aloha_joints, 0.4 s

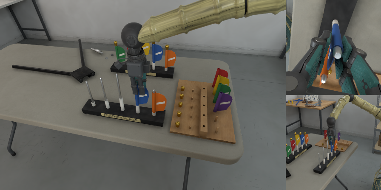R joints 124 29 54 97 119 72 5, 765 -98 919, -1 -2 -100, 75 -66 0, 19. Torso joints 496. Camera 235 129 1394, 68 -31 -66, -45 -89 -5
[2.168, 0.499, 0.939, 1.692, 2.078, 1.258, 0.088, 0.17, 0.496]

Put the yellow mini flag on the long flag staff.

[2.186, 0.502, 0.948, 1.686, 2.094, 1.281, 0.081, 0.30, 0.496]
